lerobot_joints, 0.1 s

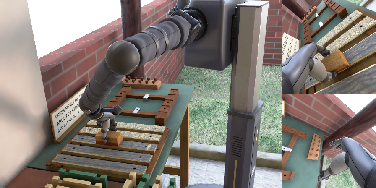R joints 45 70 -37 144 56 -91 62, 409 -252 285, 0 0 -100, 100 0 0, 96, tips 15 -12 123, 21 106 124, 4 106 125, -13 107 122, -28 104 102. L joints 29 89 -73 106 129 -35 -94, 321 384 42, 1 0 -100, -28 96 0, 48, tips 13 -14 124, 24 -76 125, 7 -77 125, -10 -43 56, -22 -42 51. Torso joints 774. Base. Camera -424 1211 691, 52 -76 -39, -83 -55 -5
{"right_j1.pos": 45.2, "right_j2.pos": 69.9, "right_j3.pos": -36.7, "right_j4.pos": 143.7, "right_j5.pos": 56.1, "right_j6.pos": -90.8, "right_j7.pos": 61.5, "right_grip.pos": 100, "right_thumb_x.pos": 14.9, "right_thumb_y.pos": -12.1, "right_thumb_z.pos": 123.1, "right_index_x.pos": 21.1, "right_index_y.pos": 105.7, "right_index_z.pos": 124.2, "right_middle_x.pos": 3.9, "right_middle_y.pos": 106.3, "right_middle_z.pos": 125.3, "right_ring_x.pos": -12.5, "right_ring_y.pos": 106.7, "right_ring_z.pos": 121.6, "right_little_x.pos": -28.2, "right_little_y.pos": 104.4, "right_little_z.pos": 102.2, "left_j1.pos": 29.1, "left_j2.pos": 89.5, "left_j3.pos": -73.2, "left_j4.pos": 105.6, "left_j5.pos": 128.7, "left_j6.pos": -35.4, "left_j7.pos": -93.7, "left_grip.pos": 50, "left_thumb_x.pos": 13.4, "left_thumb_y.pos": -13.9, "left_thumb_z.pos": 123.9, "left_index_x.pos": 24.0, "left_index_y.pos": -76.4, "left_index_z.pos": 125.1, "left_middle_x.pos": 7.1, "left_middle_y.pos": -77.0, "left_middle_z.pos": 124.8, "left_ring_x.pos": -9.9, "left_ring_y.pos": -43.3, "left_ring_z.pos": 55.7, "left_little_x.pos": -21.8, "left_little_y.pos": -42.0, "left_little_z.pos": 50.8, "t1.pos": 774.1, "forward.pos": 0.0, "left.pos": 0.0, "turn_left.pos": 0.0}

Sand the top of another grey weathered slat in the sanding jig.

{"right_j1.pos": 45.3, "right_j2.pos": 70.0, "right_j3.pos": -36.7, "right_j4.pos": 143.9, "right_j5.pos": 56.2, "right_j6.pos": -90.9, "right_j7.pos": 61.6, "right_grip.pos": 100, "right_thumb_x.pos": 14.9, "right_thumb_y.pos": -12.0, "right_thumb_z.pos": 123.1, "right_index_x.pos": 21.1, "right_index_y.pos": 105.6, "right_index_z.pos": 124.3, "right_middle_x.pos": 3.9, "right_middle_y.pos": 106.3, "right_middle_z.pos": 125.3, "right_ring_x.pos": -12.6, "right_ring_y.pos": 106.7, "right_ring_z.pos": 121.6, "right_little_x.pos": -28.2, "right_little_y.pos": 104.3, "right_little_z.pos": 102.2, "left_j1.pos": 25.5, "left_j2.pos": 92.9, "left_j3.pos": -76.0, "left_j4.pos": 111.1, "left_j5.pos": 131.3, "left_j6.pos": -29.5, "left_j7.pos": -98.0, "left_grip.pos": 34, "left_thumb_x.pos": 20.2, "left_thumb_y.pos": -59.1, "left_thumb_z.pos": 109.8, "left_index_x.pos": 21.7, "left_index_y.pos": -55.1, "left_index_z.pos": 120.1, "left_middle_x.pos": 5.9, "left_middle_y.pos": -55.1, "left_middle_z.pos": 117.8, "left_ring_x.pos": -10.0, "left_ring_y.pos": -42.7, "left_ring_z.pos": 55.9, "left_little_x.pos": -21.4, "left_little_y.pos": -41.6, "left_little_z.pos": 51.2, "t1.pos": 773.6, "forward.pos": -0.1, "left.pos": 0.1, "turn_left.pos": 0.0}
